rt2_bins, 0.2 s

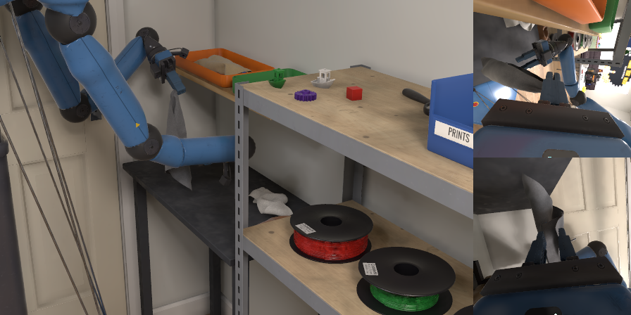R 487 14 151, -29 88 -37, -95 -31 -1, 26. L 491 93 348, 11 -82 -56, -23 -57 79, 2. Base. Camera -367 -1725 899, 47 81 -36, 86 -50 0

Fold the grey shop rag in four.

0 123 129 124 128 128 128 183 128 128 128 128 128 128 255 128 128 128
